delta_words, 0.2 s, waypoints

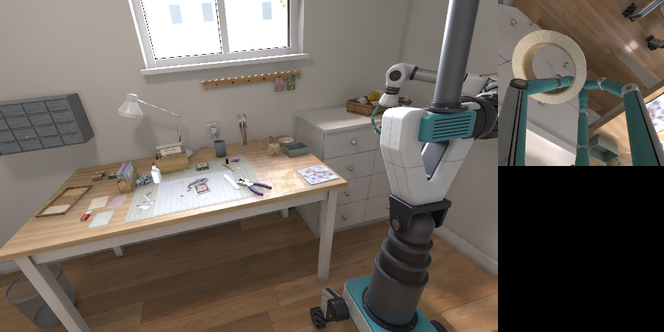R 655 441 1164, -3 99 13, -91 2 -41, 6, tips 0 -18 197, 3 5 197, -1 5 196. Base. Camera 617, -4 45 89, 100 8 0

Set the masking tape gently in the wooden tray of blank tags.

R left 1 tipaway 0 open 44t501547477i476467479m511467487 B496561502
